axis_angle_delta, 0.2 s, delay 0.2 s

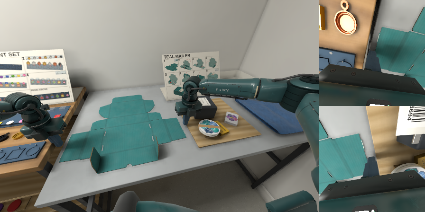R 496 -242 34, 0 0 -100, 0 -100 0, 0. L 497 325 37, 1 0 -100, 0 -100 0, 0. Base. Camera 114 -19 460, 77 -18 -61, -22 -97 0

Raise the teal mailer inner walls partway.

right position: 0.3 0.2 -2.1; rotation: -0.03 -0.98 -0.20 0.1
left position: 0.2 0.3 -2.3; rotation: 1.00 -0.02 0.09 5.7
base: 0.0 0.0 0.0
